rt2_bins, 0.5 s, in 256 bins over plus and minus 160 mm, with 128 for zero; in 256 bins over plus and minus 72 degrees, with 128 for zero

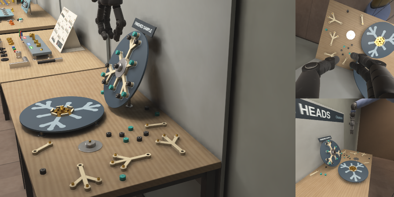R 519 -772 458, -3 -3 -100, 22 97 -4, 30, tips 0 -27 177, 15 26 178, -15 26 178. Base. Camera -594 -1781 822, 73 56 -39, 60 -80 -2

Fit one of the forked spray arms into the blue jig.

0 82 181 27 129 126 100 205 128 128 128 128 128 128 128 128 128 128 128 128
